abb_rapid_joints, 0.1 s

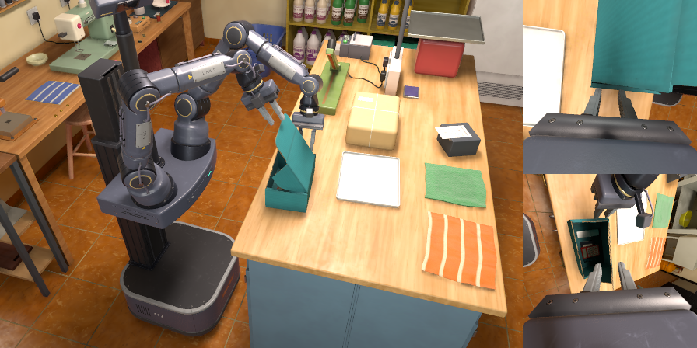R joints -38 22 14 86 -42 67 -39, 460 36 1133, 52 8 -85, 84 13 53, 30. L joints -6 32 -3 83 2 62 -80, 534 153 954, 5 -34 -94, -99 -15 0, 30. Torso joints 457. Base. Camera 841 -1112 1938, -27 71 -65, 94 34 -2
T_ROB_R: MoveAbsJ [-38.1,22.0,13.8,86.0,-41.8,67.4,-38.8], vmax, fine, tool0;
T_ROB_R: g_MoveTo 30.2;
T_ROB_L: MoveAbsJ [-5.8,32.0,-3.4,82.8,1.8,62.4,-79.7], vmax, fine, tool0;
T_ROB_L: g_MoveTo 30.2;
Set_torso [457.0];
Set_base [0.0,0.0,0.0];

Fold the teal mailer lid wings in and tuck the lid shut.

T_ROB_R: MoveAbsJ [-37.5,23.7,13.1,86.5,-42.7,65.2,-37.9], vmax, fine, tool0;
T_ROB_L: MoveAbsJ [-5.2,33.3,-3.1,82.6,1.8,61.7,-80.8], vmax, fine, tool0;
